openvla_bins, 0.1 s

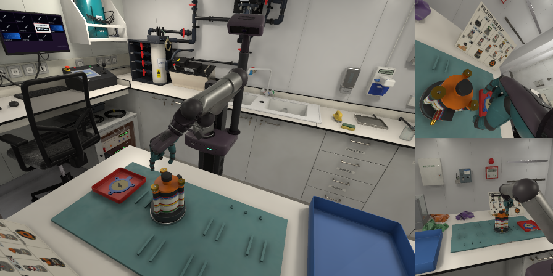R -171 98 758, -16 80 58, -79 24 -56, 37, tips 16 12 124, 16 84 127, 6 44 73, -10 40 65, -21 39 58. Base. Camera 661, 6 -88 -47

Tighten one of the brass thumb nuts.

128 129 128 131 120 126 106 128 128 127 128 127 126 128 128 128 128 128 128 128 128 128 128 128 128
